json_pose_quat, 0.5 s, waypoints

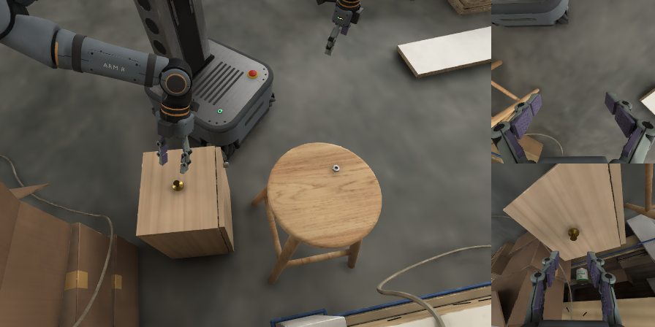R 279 -448 489, 8 -47 -88, 98 18 -1, 50. L 423 216 455, 0 0 -100, 0 100 0, 106. Camera 646 -616 1141, -28 36 -89, 82 57 -3
{"right": {"position": [0.279, -0.448, 0.489], "rotation": [0.184, 0.622, 0.744, -0.158], "gripper": 0.050}, "left": {"position": [0.423, 0.216, 0.455], "rotation": [0.001, 0.000, -1.000, -0.001], "gripper": 0.106}}

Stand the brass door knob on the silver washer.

{"done": true}
